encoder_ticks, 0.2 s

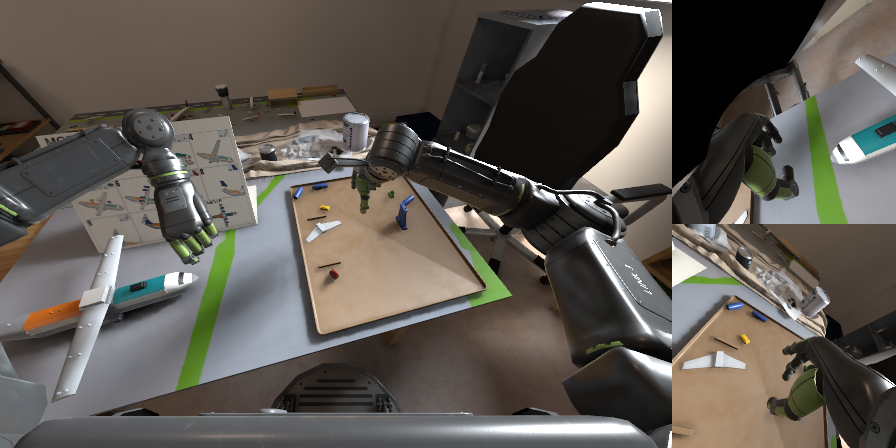R joints 77 29 -71 107 48 -90 64, 517 -63 146, 0 0 -100, 99 11 0, 53, tips 15 12 124, 24 103 125, 6 58 125, -10 40 65, -21 39 59. L joints 86 59 -81 97 124 -110 -108, 364 285 150, -1 1 -100, 90 43 0, 23, tips 16 -20 106, 16 -73 108, 6 -44 74, -10 -40 66, -22 -39 60. Torso joints 278. Base. Head 0 49. Camera 101 0 535, 65 0 -76, 0 -100 0
2926,2381,1236,3267,2600,1025,2780,53,15,12,124,24,103,125,6,58,125,-10,40,65,-21,39,59,3027,2716,1124,3153,3454,791,819,23,16,-20,106,16,-73,108,6,-44,74,-10,-40,66,-22,-39,60,278,0,0,2048,2047,2608

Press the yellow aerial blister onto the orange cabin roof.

2927,2380,1236,3269,2599,1023,2782,51,15,13,124,24,104,124,6,53,125,-10,40,66,-21,39,59,3027,2718,1124,3156,3455,791,819,23,17,-20,106,16,-73,108,7,-44,75,-10,-40,66,-21,-39,60,278,19,-41,2023,2047,2608
